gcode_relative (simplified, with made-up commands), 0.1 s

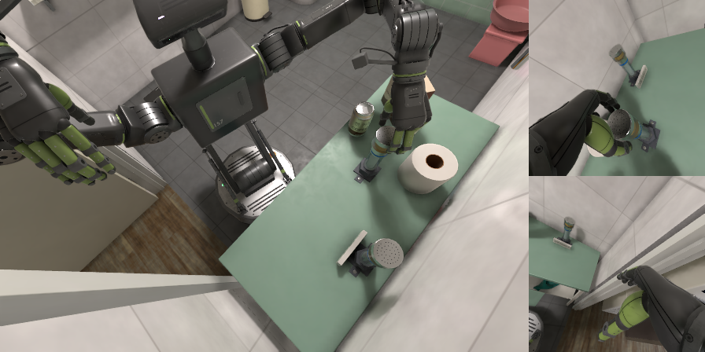R 276 -256 451, 0 0 -100, 100 0 0, 96, tips 15 -12 123, 21 106 124, 4 106 125, -13 107 122, -28 104 102. L 464 283 207, 0 0 -100, -90 43 0, 66, tips 15 -6 125, 23 -87 126, 6 -88 126, -10 -40 63, -22 -40 58. Camera 615 -92 743, -40 10 -91, 52 84 -14

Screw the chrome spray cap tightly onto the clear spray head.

T2 G91 G1 X0.0 Y-0.5 Z0.3 A-0.2 B0.0 C10.4 S66.2
T2 M100 (ring) 0.0 0.0 1.2
